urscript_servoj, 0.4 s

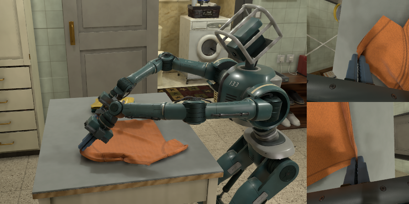R joints 100 34 -112 75 -110 45 -37, 697 -212 37, 67 4 -74, 74 3 67, 3. L joints 94 9 -106 43 -108 49 -40, 766 120 56, 70 3 -71, -71 -4 -70, 4. Torso joints 263. Base. Camera 724 1343 709, -18 -92 -36, -98 19 1
servoj([1.7488, 0.5867, -1.9619, 1.3104, -1.9252, 0.7819, -0.6501]) # right
rq_move(249) # right
servoj([1.6478, 0.1577, -1.8492, 0.7553, -1.8929, 0.8512, -0.7001]) # left
rq_move(245) # left
set_torso([0.263])
set_base([0.000, 0.000, 0.0000])

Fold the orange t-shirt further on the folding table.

servoj([1.7906, 0.6197, -1.9581, 1.3908, -1.9456, 0.8304, -0.6005]) # right
rq_move(243) # right
servoj([1.7276, 0.2331, -1.8428, 0.9172, -1.8992, 0.9155, -0.6508]) # left
rq_move(241) # left
set_base([0.000, 0.000, -0.0001])
